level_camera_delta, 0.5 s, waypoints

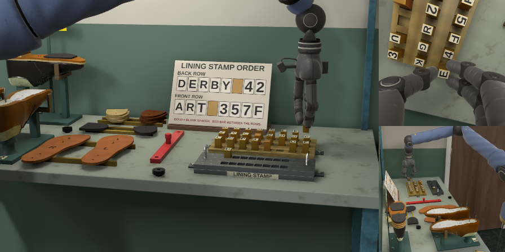R 311 410 1638, 0 100 0, -2 0 100, 12, tips 0 -18 177, 15 16 177, -15 18 178. Base. Camera 1294, 0 25 97, 100 1 0

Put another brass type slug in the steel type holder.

R443489454501397499488t500506497i500497499m500492497
